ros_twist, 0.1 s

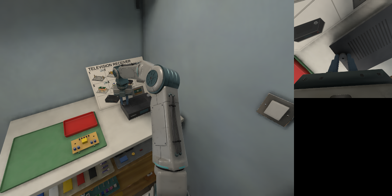R 660 -94 930, 1 0 -100, -46 -89 0, 23. Base. Camera -1 108 1485, 69 -39 -61, -49 -87 0

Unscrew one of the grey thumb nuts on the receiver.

twist: {linear: {x: 0.000, y: 0.000, z: 0.000}, angular: {x: 0.00, y: 0.00, z: -2.10}}
gripper: {position: 0.034}
cmd_vel: {linear: {x: 0.000, y: 0.000}, angular: {z: 0.00}}
